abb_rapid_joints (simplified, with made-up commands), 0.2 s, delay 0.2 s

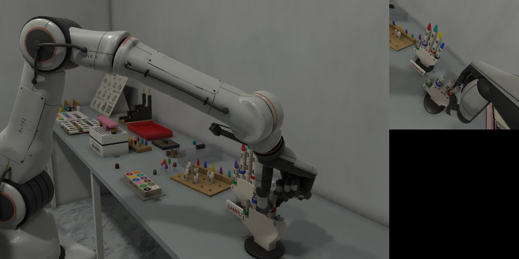R joints 68 14 99 25 59 -91, 395 -490 118, 3 2 -100, 97 -26 3, 5, tips 24 46 154, 25 83 157, 9 62 94, -14 59 84, -31 58 76. Torso joints 353. Base. Camera -328 -705 508, 82 50 -26, 53 -85 2
MoveAbsJ [68.2,13.9,98.8,25.3,59.4,-90.7], v10, fine, tool0;
g_MoveTo 5.4;
Set_thumb [24.3,45.7,154.5];
Set_index [25.4,82.6,157.1];
Set_middle [9.4,62.2,93.8];
Set_ring [-13.9,59.3,83.8];
Set_little [-30.5,57.7,75.9];
Set_torso [353.5];
Set_base [0.0,0.0,0.0];

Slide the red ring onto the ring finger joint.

MoveAbsJ [68.2,13.9,98.9,25.4,59.3,-90.8], v10, fine, tool0;
g_MoveTo 9.8;
Set_thumb [24.2,42.2,154.5];
Set_index [25.4,85.8,157.2];
Set_middle [9.3,62.2,93.8];
Set_ring [-14.0,59.5,83.6];
Set_little [-30.1,57.7,75.9];
Set_base [0.0,0.2,0.0];
